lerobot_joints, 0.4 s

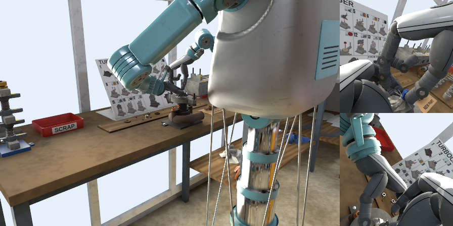R joints 29 11 -51 113 12 -87 29, 398 9 167, 0 0 -100, 87 49 0, 14, tips 19 25 126, 15 64 126, 7 43 74. L joints 40 37 -73 89 123 -22 -10, 390 -3 133, -38 -80 -46, -90 43 -2, 40, tips 19 -18 124, 24 -70 125, 8 -76 124. Torso joints 455. Base. Camera -413 838 406, 69 -66 -30, -69 -72 0
{"right_j1.pos": 29.4, "right_j2.pos": 10.9, "right_j3.pos": -51.2, "right_j4.pos": 113.4, "right_j5.pos": 12.5, "right_j6.pos": -87.5, "right_j7.pos": 29.1, "right_grip.pos": 15, "right_thumb_x.pos": 19.0, "right_thumb_y.pos": 24.7, "right_thumb_z.pos": 125.5, "right_index_x.pos": 15.0, "right_index_y.pos": 64.4, "right_index_z.pos": 125.8, "right_middle_x.pos": 6.7, "right_middle_y.pos": 43.3, "right_middle_z.pos": 74.0, "left_j1.pos": 39.6, "left_j2.pos": 36.6, "left_j3.pos": -73.1, "left_j4.pos": 89.4, "left_j5.pos": 122.7, "left_j6.pos": -21.7, "left_j7.pos": -9.6, "left_grip.pos": 42, "left_thumb_x.pos": 19.3, "left_thumb_y.pos": -17.8, "left_thumb_z.pos": 124.1, "left_index_x.pos": 24.4, "left_index_y.pos": -70.4, "left_index_z.pos": 125.4, "left_middle_x.pos": 8.0, "left_middle_y.pos": -75.5, "left_middle_z.pos": 124.2, "t1.pos": 455.5, "forward.pos": 0.0, "left.pos": 0.0, "turn_left.pos": 0.0}

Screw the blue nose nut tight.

{"right_j1.pos": 29.1, "right_j2.pos": 13.2, "right_j3.pos": -50.2, "right_j4.pos": 117.4, "right_j5.pos": 15.0, "right_j6.pos": -88.7, "right_j7.pos": 27.4, "right_grip.pos": 9, "right_thumb_x.pos": 15.5, "right_thumb_y.pos": 30.1, "right_thumb_z.pos": 124.2, "right_index_x.pos": 14.8, "right_index_y.pos": 64.4, "right_index_z.pos": 125.9, "right_middle_x.pos": 6.7, "right_middle_y.pos": 43.2, "right_middle_z.pos": 74.1, "left_j1.pos": 39.7, "left_j2.pos": 36.1, "left_j3.pos": -73.9, "left_j4.pos": 88.1, "left_j5.pos": 122.3, "left_j6.pos": -22.0, "left_j7.pos": -9.5, "left_grip.pos": 26, "left_thumb_x.pos": 15.6, "left_thumb_y.pos": -36.4, "left_thumb_z.pos": 120.3, "left_index_x.pos": 22.8, "left_index_y.pos": -60.8, "left_index_z.pos": 123.2, "left_middle_x.pos": 6.5, "left_middle_y.pos": -67.5, "left_middle_z.pos": 122.8, "t1.pos": 455.1, "forward.pos": 0.0, "left.pos": 0.0, "turn_left.pos": 0.0}
